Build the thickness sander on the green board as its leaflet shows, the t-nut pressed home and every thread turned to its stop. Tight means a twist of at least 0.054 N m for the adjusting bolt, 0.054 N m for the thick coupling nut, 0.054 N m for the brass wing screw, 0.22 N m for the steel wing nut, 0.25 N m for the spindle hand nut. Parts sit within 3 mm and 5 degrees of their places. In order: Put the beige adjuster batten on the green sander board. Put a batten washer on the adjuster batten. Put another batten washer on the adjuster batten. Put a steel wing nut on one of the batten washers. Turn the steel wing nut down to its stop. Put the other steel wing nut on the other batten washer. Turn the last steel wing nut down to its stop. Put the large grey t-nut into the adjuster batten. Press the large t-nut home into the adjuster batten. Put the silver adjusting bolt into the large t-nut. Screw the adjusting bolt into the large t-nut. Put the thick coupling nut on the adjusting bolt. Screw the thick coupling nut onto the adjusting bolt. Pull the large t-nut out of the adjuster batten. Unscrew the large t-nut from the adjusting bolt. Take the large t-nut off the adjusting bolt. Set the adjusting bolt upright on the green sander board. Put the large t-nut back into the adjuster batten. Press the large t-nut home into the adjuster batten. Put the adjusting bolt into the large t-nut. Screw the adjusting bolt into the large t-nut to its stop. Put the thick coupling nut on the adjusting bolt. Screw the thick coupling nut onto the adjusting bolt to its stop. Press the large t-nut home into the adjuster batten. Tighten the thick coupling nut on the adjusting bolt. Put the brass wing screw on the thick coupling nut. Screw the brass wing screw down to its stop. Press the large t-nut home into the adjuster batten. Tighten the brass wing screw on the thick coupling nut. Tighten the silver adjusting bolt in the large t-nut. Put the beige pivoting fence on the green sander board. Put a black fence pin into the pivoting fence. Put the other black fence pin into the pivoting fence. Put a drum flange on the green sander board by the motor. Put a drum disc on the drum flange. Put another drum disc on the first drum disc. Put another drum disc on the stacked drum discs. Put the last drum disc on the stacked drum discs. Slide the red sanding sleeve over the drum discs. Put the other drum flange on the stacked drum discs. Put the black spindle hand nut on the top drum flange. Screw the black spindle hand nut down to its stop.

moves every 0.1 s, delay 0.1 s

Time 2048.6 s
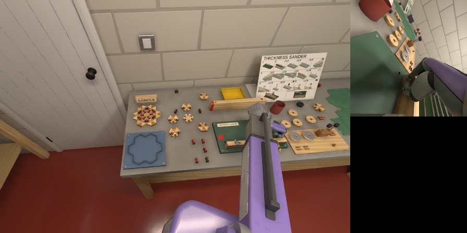C552 R630693361517591462598483504000t514535622i516563622m507533570r492528565l483530557e585645352

hold
hold
Rt502513495i500489497
Rt498506498i500496499m500500502r500501499l501501502
Rt498507497i500495498
R501499496500500501500i500494498m500500502l500500502
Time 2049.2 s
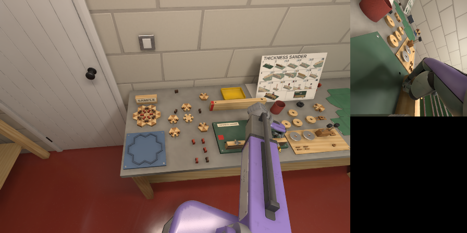C552 R630693361518591462598482504000t518542620i517554621m507532570r492529565l483531557e585645352

R502499496500500505500t498502499i500499500m500501505r499500502l500500502
R502499496499501509500t497492501i498508501m499502509r499501507l500500508
R502499496499501510500t497485502i498514502m499502509r499500508l500501508
R502500497499500508500t496484502i497516502m499503509r499502509
R502500497499500506500t497488501i497517502m500502507r500502506
